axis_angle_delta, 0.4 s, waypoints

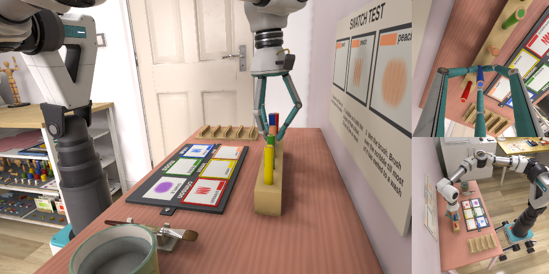R 690 -56 833, 4 -1 -100, -100 -2 -4, 9, tips 0 -13 198, 10 5 198, -9 4 198. Camera 732 -633 1024, -33 89 -31, 95 32 -7

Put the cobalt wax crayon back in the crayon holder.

position: 0.2 0.0 -1.2; rotation: 0.03 1.00 -0.01 2.1; gripper: 1.4; thumb: 0.0 2.0 -0.7; index: -2.3 -1.5 -1.1; middle: 2.1 -1.5 -1.0
